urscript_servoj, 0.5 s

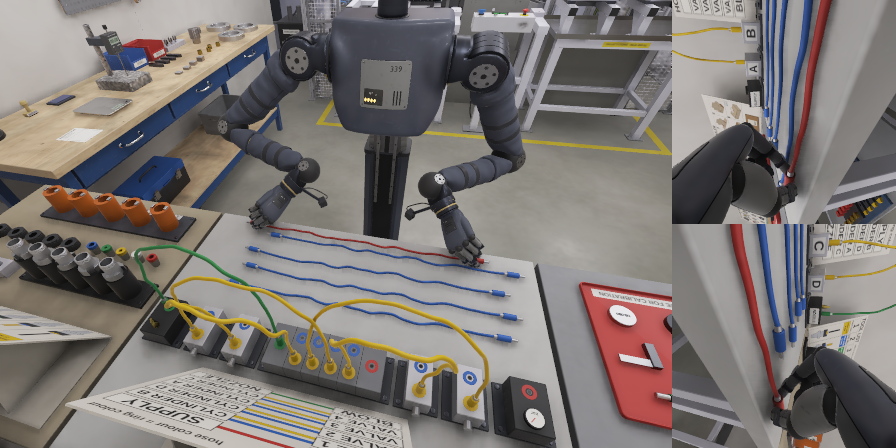R joints 5 53 -63 131 -30 -107 46, 327 -335 12, 3 -76 -64, 100 0 5, 3, tips 13 33 125, 16 59 126, 7 43 74, -10 40 66, -22 39 60. L joints -16 29 -37 129 -50 -92 21, 339 288 12, 7 76 -64, -100 5 -6, 3, tips 14 -33 124, 16 -59 126, 7 -44 74, -10 -40 66, -22 -39 60. Torso joints 764. Base. Camera 940 94 674, -69 -20 -70, -24 97 -4
servoj([0.0936, 0.9256, -1.0936, 2.2935, -0.5280, -1.8747, 0.8092]) # right
rq_move(247) # right
set_thumb([0.013, 0.033, 0.125]) # right
set_index([0.016, 0.059, 0.126]) # right
set_middle([0.007, 0.043, 0.074]) # right
set_ring([-0.010, 0.040, 0.066]) # right
set_little([-0.022, 0.039, 0.060]) # right
servoj([-0.2845, 0.5012, -0.6405, 2.2586, -0.8644, -1.6016, 0.3624]) # left
rq_move(246) # left
set_thumb([0.014, -0.033, 0.124]) # left
set_index([0.016, -0.059, 0.126]) # left
set_middle([0.007, -0.044, 0.074]) # left
set_ring([-0.010, -0.040, 0.066]) # left
set_little([-0.022, -0.039, 0.060]) # left
set_torso([0.764])
set_base([0.000, 0.000, 0.0000])

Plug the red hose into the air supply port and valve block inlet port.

servoj([0.0938, 0.9260, -1.0934, 2.2921, -0.5275, -1.8730, 0.8103]) # right
rq_move(255) # right
set_thumb([0.017, 0.051, 0.119]) # right
set_index([0.019, 0.041, 0.119]) # right
set_middle([0.007, 0.043, 0.071]) # right
set_ring([-0.010, 0.040, 0.063]) # right
set_little([-0.021, 0.039, 0.057]) # right
servoj([-0.2842, 0.5021, -0.6396, 2.2567, -0.8617, -1.5999, 0.3640]) # left
rq_move(255) # left
set_thumb([0.017, -0.051, 0.118]) # left
set_index([0.019, -0.041, 0.119]) # left
set_middle([0.007, -0.044, 0.072]) # left
set_ring([-0.010, -0.040, 0.063]) # left
set_little([-0.021, -0.039, 0.057]) # left
set_base([0.000, 0.000, -0.0003])
